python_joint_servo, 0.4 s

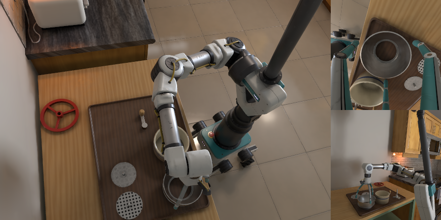R joints 121 -1 -96 70 -71 90 -89, 541 190 94, -1 1 -100, 94 -34 -1, 175, tips 0 -96 200, 83 48 200, -83 48 200. Torso joints 178. Camera 817 302 1163, -30 -36 -88, -87 48 11
arm.servo_j([2.110, -0.026, -1.668, 1.228, -1.244, 1.572, -1.555])
arm.gripper.move(0.175)
arm.move_thumb(0.000, -0.096, 0.200)
arm.move_index(0.083, 0.048, 0.200)
arm.move_middle(-0.083, 0.048, 0.200)
torso.move(0.178)

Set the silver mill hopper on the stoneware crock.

arm.servo_j([2.090, -0.025, -1.681, 1.246, -1.265, 1.551, -1.544])
arm.gripper.move(0.161)
arm.move_thumb(0.000, -0.090, 0.201)
arm.move_index(0.077, 0.044, 0.201)
arm.move_middle(-0.077, 0.044, 0.201)
